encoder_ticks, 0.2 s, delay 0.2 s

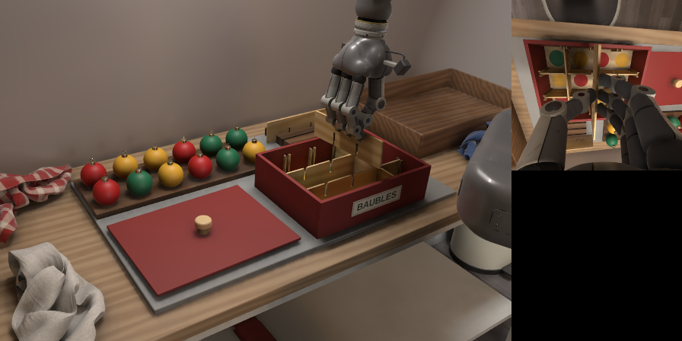R joints 28 22 -2 127 1 43 -114, 422 -171 179, -1 14 -99, 45 88 12, 0, tips 0 -12 175, 30 9 177, 0 9 178, -30 9 178. Torso joints 817. Base. Camera 92 783 628, 44 -75 -49, -86 -52 3
2371,2296,2028,3488,2062,2534,746,0,0,-12,175,30,9,177,0,9,178,-30,9,178,817,0,0,2048

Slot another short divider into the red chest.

2390,2309,2038,3488,2084,2522,723,0,0,13,161,30,-4,172,0,-4,172,-30,-4,172,817,0,0,2048
